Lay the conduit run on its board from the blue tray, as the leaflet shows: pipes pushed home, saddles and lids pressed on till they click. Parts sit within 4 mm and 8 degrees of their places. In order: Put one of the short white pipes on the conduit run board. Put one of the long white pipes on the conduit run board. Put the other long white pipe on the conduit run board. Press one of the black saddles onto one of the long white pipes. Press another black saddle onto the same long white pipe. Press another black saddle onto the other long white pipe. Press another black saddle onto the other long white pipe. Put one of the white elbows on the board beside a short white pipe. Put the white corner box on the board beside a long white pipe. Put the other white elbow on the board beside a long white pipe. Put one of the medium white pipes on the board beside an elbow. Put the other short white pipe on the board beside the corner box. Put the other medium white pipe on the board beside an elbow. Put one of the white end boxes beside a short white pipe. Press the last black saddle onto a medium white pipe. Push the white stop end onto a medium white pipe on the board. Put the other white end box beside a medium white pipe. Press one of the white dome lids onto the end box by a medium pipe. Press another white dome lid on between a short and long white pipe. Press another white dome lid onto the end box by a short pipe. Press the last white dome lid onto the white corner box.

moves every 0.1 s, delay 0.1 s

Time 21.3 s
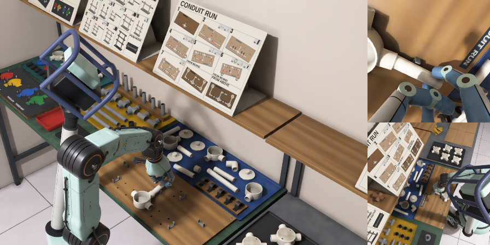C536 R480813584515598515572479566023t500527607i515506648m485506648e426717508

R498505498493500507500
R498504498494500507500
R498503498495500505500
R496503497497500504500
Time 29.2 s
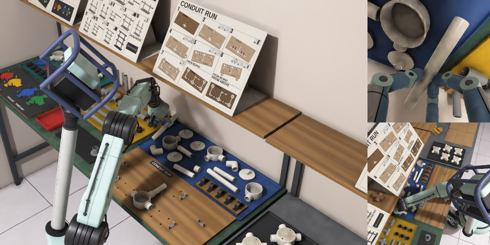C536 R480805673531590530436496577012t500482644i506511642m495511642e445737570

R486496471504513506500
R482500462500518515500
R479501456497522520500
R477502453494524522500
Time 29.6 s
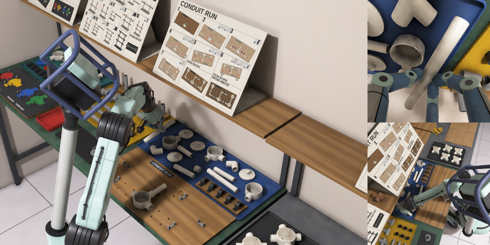C536 R473804659527592529456485588012t500482644i506511642m495511642e443729558

R477502453491525522500
R477502453490525521500
R476503452491525518500
R476503451492526515500
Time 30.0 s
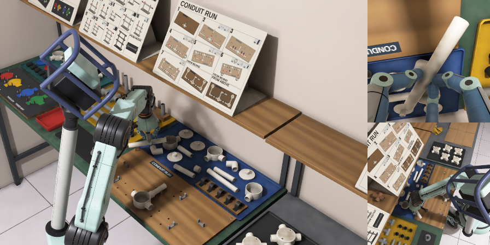C536 R463805638505599512496488599012t500482644i506511642m495511642e443725548

R476502451494526510500
R476502451497526507500
R476503452499526505500
R475503452499526504500
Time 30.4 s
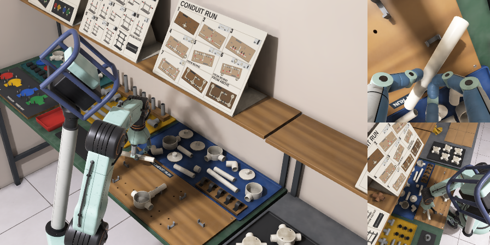C536 R453806616496600507535495593012t500483644i506511642m495511642e440720532

R476502453498525504500
R478503454498524504500
R482505464499520504500
R486507474499514503500
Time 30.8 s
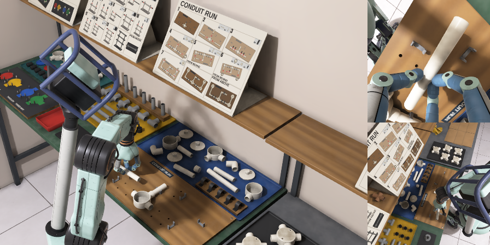C536 R443808596494599509567498574012t500483644i506511642m495511642e435718511

R492511485499508502500
R497514494
R499510498499501501500
R500504500
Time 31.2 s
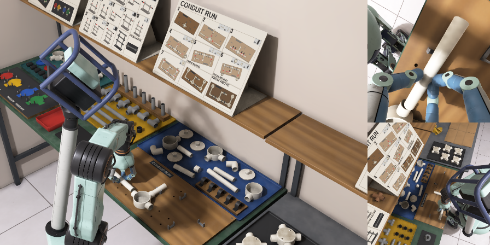C536 R440813591492599509574500567012t500483644i506511642m495511642e434718504

hold
hold
hold
R501501498
R502503497
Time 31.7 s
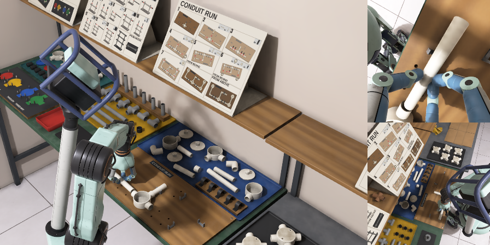C536 R440813591492599509574500567012t500483644i506511642m495511642e434718505

R502503496
R503503496500501499500
R503502496499501498500
R503502497498500498500
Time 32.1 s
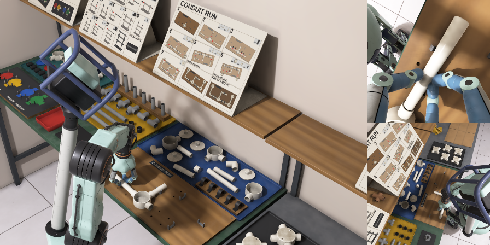C536 R441815589493599509575500566012t500483644i506511642m495511642e433718504

R504502497498500498500
R504502496498500498500
R504502496498500498500
R504501496498500498500
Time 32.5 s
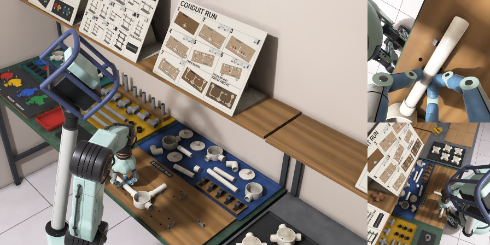C536 R443815587496600506575499566012t500483644i506511642m495511642e433718504

R504501496498500498500
R504502496498500498500
R503502497
R500499500500500500500
